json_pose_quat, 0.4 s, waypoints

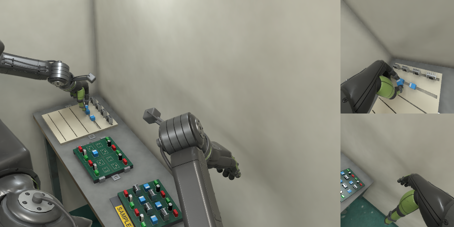R 411 -268 309, 0 0 -100, 100 0 0, 96, tips 15 -12 123, 21 106 124, 4 106 125, -13 107 122, -28 104 102. L 546 439 58, 8 -11 -99, -77 -63 1, 6, tips 15 -32 124, 16 -60 125, 7 -45 63, -10 -42 56, -22 -41 51. Base. Camera -88 -646 940, 57 57 -59, 73 -68 6
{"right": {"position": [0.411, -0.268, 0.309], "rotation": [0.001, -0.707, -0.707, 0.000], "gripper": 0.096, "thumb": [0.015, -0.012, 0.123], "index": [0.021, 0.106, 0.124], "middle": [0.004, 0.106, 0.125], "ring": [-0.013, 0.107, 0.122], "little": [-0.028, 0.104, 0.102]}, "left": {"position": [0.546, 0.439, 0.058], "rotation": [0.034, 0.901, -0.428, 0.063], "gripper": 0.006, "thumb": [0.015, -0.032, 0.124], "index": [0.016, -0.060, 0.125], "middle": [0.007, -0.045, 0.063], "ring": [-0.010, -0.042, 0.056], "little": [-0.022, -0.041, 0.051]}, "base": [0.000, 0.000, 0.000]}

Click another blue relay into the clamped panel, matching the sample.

{"left": {"position": [0.529, 0.389, 0.057], "rotation": [0.055, 0.717, -0.693, 0.052], "gripper": 0.000, "thumb": [0.017, -0.048, 0.119], "index": [0.018, -0.044, 0.119], "ring": [-0.010, -0.042, 0.057], "little": [-0.021, -0.041, 0.051]}}
